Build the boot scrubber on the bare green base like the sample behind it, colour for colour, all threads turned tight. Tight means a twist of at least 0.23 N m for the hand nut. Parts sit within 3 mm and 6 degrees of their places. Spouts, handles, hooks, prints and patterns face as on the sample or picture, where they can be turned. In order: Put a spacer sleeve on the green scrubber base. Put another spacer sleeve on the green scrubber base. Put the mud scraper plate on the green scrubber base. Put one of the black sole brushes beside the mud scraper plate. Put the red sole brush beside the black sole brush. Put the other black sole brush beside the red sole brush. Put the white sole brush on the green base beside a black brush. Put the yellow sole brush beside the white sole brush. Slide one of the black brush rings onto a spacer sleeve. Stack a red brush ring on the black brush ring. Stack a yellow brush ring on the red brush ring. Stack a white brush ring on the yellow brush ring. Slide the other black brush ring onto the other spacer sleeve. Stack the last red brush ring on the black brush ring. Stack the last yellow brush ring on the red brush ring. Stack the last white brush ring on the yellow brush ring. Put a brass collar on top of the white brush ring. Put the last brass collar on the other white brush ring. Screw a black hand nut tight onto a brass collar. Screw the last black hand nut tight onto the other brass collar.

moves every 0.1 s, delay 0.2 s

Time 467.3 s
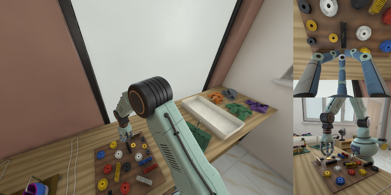C536 R466668356499600500400499506015t500485646i514508646m486508646e503545310

R555487503
R555487503i492497497
R555486503
R555486503500501500500
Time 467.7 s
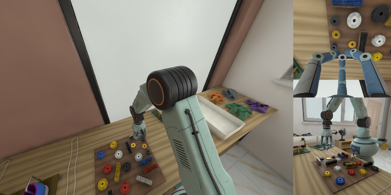C536 R490663357500600500400500506015t500485646i514508646m486508646e516536308

R555487503
R554488503
R553487503
R554487503
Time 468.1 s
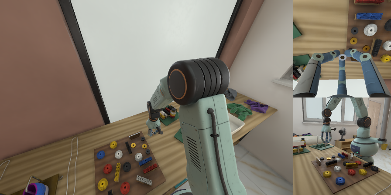C536 R514657359499600500400499507015t500485646i513508646m486508646e528530304

R555487503
R554488503
R555487504
R555487503
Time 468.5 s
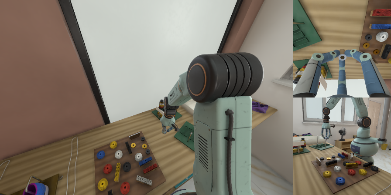C536 R538651360499600500400499507015t500485646i513508646m486508646e539526301

R555488503
R555488504
R555489504
R554492504
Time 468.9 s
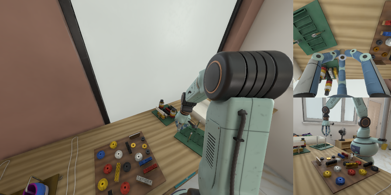C536 R562646361499600501400499507015t500485646i513508646m486508646e547525298

R550496503
R532505502
R514513501
R503510501
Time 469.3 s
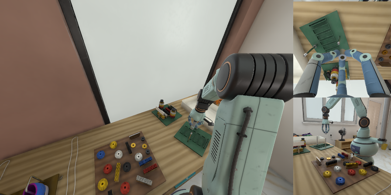C536 R584643362500600500400500507015t500485646i513508646m485508646e555526300

R500503500500500500500t500505498i493496496m509495496
R500500500
hold
hold
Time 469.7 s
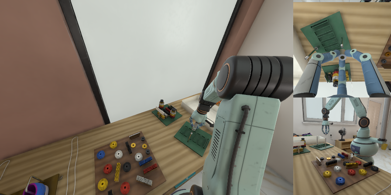C536 R586646362500600500400500507015t500485646i513508646m486508646e558528302

hold
R500510500
R500520500
R500521501
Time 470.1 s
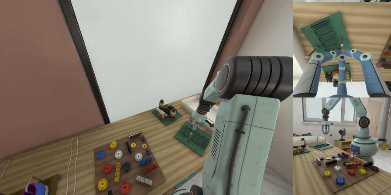C536 R586647362500600500400500507015t500485646i513508646m486508646e558528302

R499517500
R499512500
R500510499
R500506500
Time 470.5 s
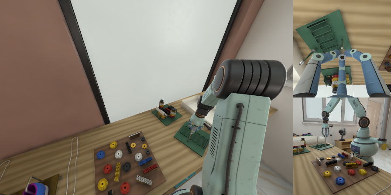C536 R585655362500600500400500507015t500485646i513508646m486508646e560531307

R500502500
hold
hold
R500509500500500501500
R501518500499500503500
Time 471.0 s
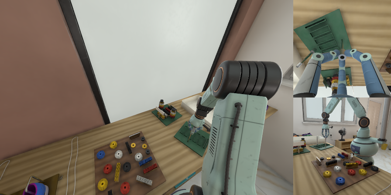C536 R586657362500600500400500507015t500485646i513508646m486508646e560532308

R502524500499500508500
R503527500499500514500
R504527500499500517500
R504527500499500518500
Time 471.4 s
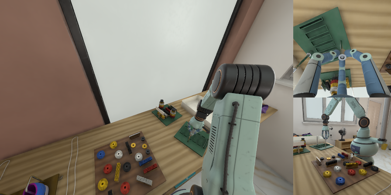C536 R586664362494600499400494507015t500485646i513508646m486508646e564536313

R504528500499500517500
R504528500499500517500
R504527500499500516500
R503525500500501513500
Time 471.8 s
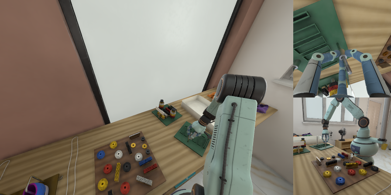C536 R587676362469595497405470507016t500486646i514509646m486509647e576548321

R502521500500501508500t500502499i491494495m509493494
R501515500
R501508500
R501503500500500500500
